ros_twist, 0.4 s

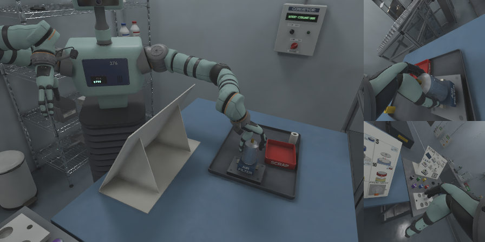R 473 -119 1133, 0 0 -100, 100 0 0, 81, tips 13 -10 103, 18 89 104, 3 89 105. L 556 499 963, 0 0 -100, 5 -100 0, 60, tips 13 -3 105, 20 -75 106, 6 -75 106. Base. Camera 1164 127 1454, -85 17 -50, 19 98 2

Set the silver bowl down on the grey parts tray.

right_twist: {linear: {x: -0.001, y: 0.000, z: 0.000}, angular: {x: 0.00, y: 0.00, z: 0.00}}
right_gripper: {position: 0.081}
right_thumb: {thumb_x: 0.000, thumb_y: 0.000, thumb_z: 0.000}
right_index: {index_x: 0.000, index_y: 0.000, index_z: 0.000}
right_middle: {middle_x: 0.000, middle_y: 0.000, middle_z: 0.000}
left_twist: {linear: {x: -0.001, y: -0.001, z: -0.001}, angular: {x: -0.01, y: -0.01, z: -1.81}}
left_gripper: {position: 0.060}
left_thumb: {thumb_x: 0.000, thumb_y: 0.000, thumb_z: 0.000}
left_index: {index_x: 0.000, index_y: 0.000, index_z: 0.000}
left_middle: {middle_x: 0.000, middle_y: 0.000, middle_z: 0.000}
cmd_vel: {linear: {x: 0.000, y: 0.000}, angular: {z: 0.000}}
